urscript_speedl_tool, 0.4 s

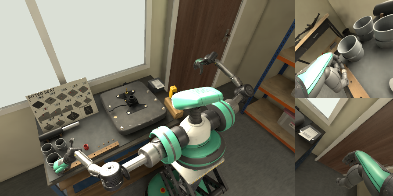R 423 861 1184, 11 99 9, -40 -4 92, 55, tips 15 12 125, 21 82 126, 4 82 126, -13 83 122, -28 85 109. L -503 1132 488, -4 100 -1, 96 4 29, 4, tips 18 -32 106, 18 -59 108, 6 -44 73, -10 -40 65, -21 -39 59. Base. Camera 1914, 1 71 71, 100 -2 0

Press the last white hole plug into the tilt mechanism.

speedl(in_tool([0.000, 0.000, 0.000, 0.00, 0.00, 0.00]), a=5) # right
rq_move(107) # right
set_thumb([0.000, 0.000, 0.000]) # right
set_index([0.000, 0.000, 0.000]) # right
set_middle([0.000, 0.000, 0.000]) # right
set_ring([0.000, 0.000, 0.000]) # right
set_little([0.000, 0.000, 0.000]) # right
speedl(in_tool([0.002, 0.000, -0.003, 0.00, 0.00, 0.00]), a=5) # left
rq_move(254) # left
set_thumb([-0.001, 0.002, 0.003]) # left
set_index([0.000, 0.000, 0.003]) # left
set_middle([0.000, 0.000, -0.006]) # left
set_ring([0.000, 0.000, -0.005]) # left
set_little([0.002, -0.003, -0.007]) # left
set_base([0.000, 0.000, 0.000])
